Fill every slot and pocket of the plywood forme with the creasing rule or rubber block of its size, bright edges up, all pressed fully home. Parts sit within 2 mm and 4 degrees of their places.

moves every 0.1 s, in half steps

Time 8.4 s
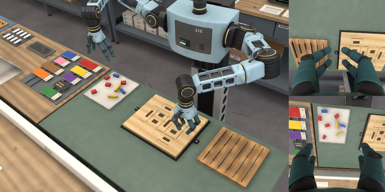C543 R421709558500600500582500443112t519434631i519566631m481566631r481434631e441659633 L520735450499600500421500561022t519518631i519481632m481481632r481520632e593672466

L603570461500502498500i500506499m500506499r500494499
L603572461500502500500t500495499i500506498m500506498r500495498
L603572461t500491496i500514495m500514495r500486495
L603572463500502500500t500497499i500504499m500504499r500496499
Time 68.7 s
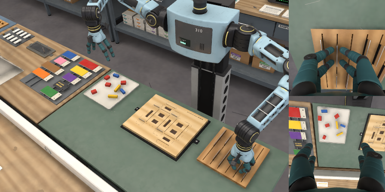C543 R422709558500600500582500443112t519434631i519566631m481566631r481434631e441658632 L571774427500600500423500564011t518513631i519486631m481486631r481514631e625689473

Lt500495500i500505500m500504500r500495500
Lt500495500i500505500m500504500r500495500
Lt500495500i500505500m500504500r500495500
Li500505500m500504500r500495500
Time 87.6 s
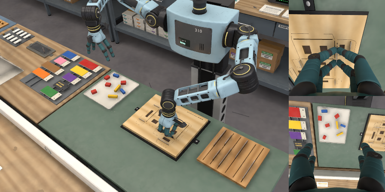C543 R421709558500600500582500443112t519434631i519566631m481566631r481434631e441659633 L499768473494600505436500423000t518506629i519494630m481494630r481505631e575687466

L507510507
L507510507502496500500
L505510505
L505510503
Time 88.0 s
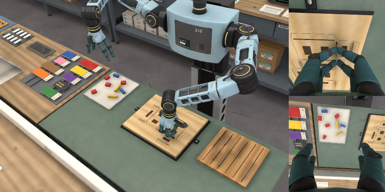C543 R421709558500600500582500443112t519434631i519566631m481566631r481434631e441659633 L500770474494600505437500422000t518506629i519494630m481494630r481505631e575688466

L505506503
L505502505
L505500505
L504500501
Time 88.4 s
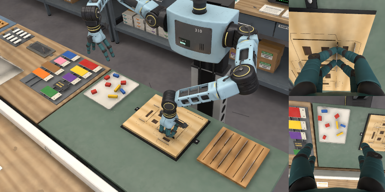C543 R421709558500600500582500443112t519434631i519566631m481566631r481434631e441659633 L500771475494600505437500422000t518506630i519494630m481494630r481505631e575689466

L504502497
L503502495
L503502495
L506502499
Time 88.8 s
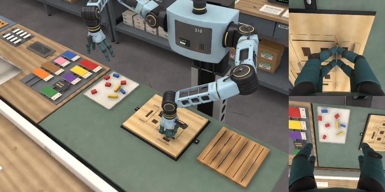C543 R421709558500600500582500443112t519434631i519566631m481566631r481434631e441659633 L500771474494600505438501422000t518506629i519494630m481494630r481505631e575689466

L504504501498500498500
L504506501495500497500
L502508502495500495500
L502508502495500495500
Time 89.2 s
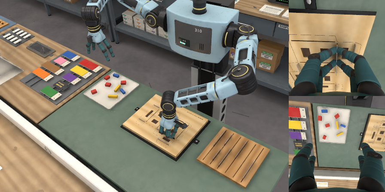C543 R421709559500600500582500443112t519434631i519566631m481566631r481434631e441658633 L500772474496600503437500422000t518506629i519494630m481494630r481505631e574689467

L502506502495500495500
Lt500482490m500531477r500467475
hold
hold
Lt500489495i500521488m500520488r500479487
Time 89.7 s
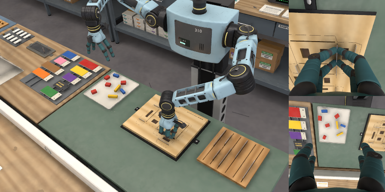C543 R421709558500600500582500443112t519434631i519566631m481566631r481434631e441658633 L500773474498600501437500422000t518506630i519494630m481494630r481505631e572689467

Lt500498499i500504498m500504498r500496498
Lt500502500i500498500m500498500r500502500
Lt500503500i500496500m500496500r500504500
Lt500507500i500492500m500493500r500509500
Lt500509501i500491500m500492500r500510500
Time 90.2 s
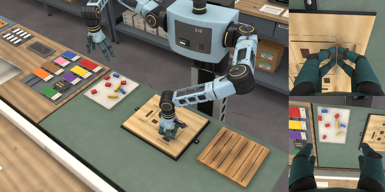C543 R421709558500600500582500443112t519434631i519566631m481566631r481434631e441658633 L500773474498600501437500422004t518510630i519490631m481489630r481510631e572689467

Lt500506501i500494500m500495501r500507500
Lr500503500
hold
hold
L502484500498502498500
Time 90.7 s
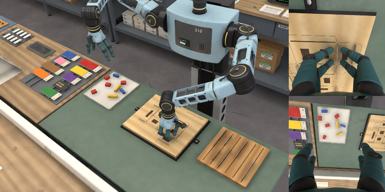C543 R421709558500600500582500443112t519434631i519566631m481566631r481434631e441659633 L500773474498600501437500422016t518516631i519484631m481484631r481516631e572689467

L499472496495504497500
L494474487492504501500
L487488482491502506500
L489502484
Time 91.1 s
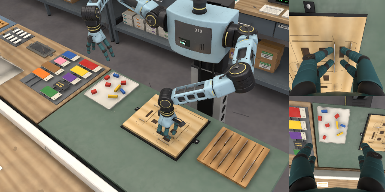C543 R421709558500600500582500443112t519434631i519566631m481566631r481434631e441659633 L499769472498600497436497423016t518516631i519484631m481484631r481516631e572687467

L494510491
L502514498
L502514502
L504510501m500499500
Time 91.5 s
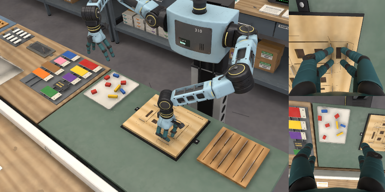C543 R421709558500600500582500443112t519434631i519566631m481566631r481434631e441658633 L498771471497600496436495423016t518516631i519484631m481485631r481516631e571688468

Li500499501
hold
hold
L502488500t500512500i500484501m500483501r500512500
